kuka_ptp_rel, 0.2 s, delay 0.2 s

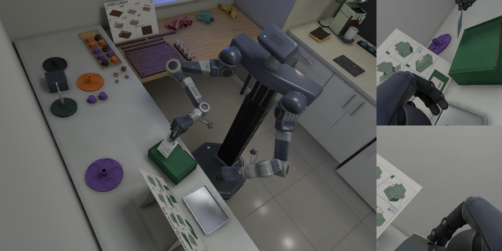R joints 44 74 -114 116 156 78 -78, 549 -116 204, 74 0 -67, 67 0 74, 0, tips 15 38 124, 24 49 125, 6 50 123, -10 43 56, -22 42 51. L joints 48 44 -41 98 64 -89 -32, 510 199 179, 11 -14 -98, -63 76 -18, 21, tips 15 -29 125, 24 -65 125, 6 -65 125, -10 -40 66, -21 -39 59. Torso joints 633. Base. Camera 1165 354 1334, -51 -34 -79, -70 69 16

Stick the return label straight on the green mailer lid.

R: PTP_REL {A1 0.25, A2 0.03, A3 -0.08, A4 0.03, A5 -0.07, A6 -0.20, A7 0.12}
L: PTP_REL {A1 -0.14, A2 0.04, A3 -0.05, A4 0.07, A5 -0.12, A6 0.03, A7 0.18}
L: GRIP(20.7)
SET_base({forward 0.1, left -0.4, turn_left 0.00})
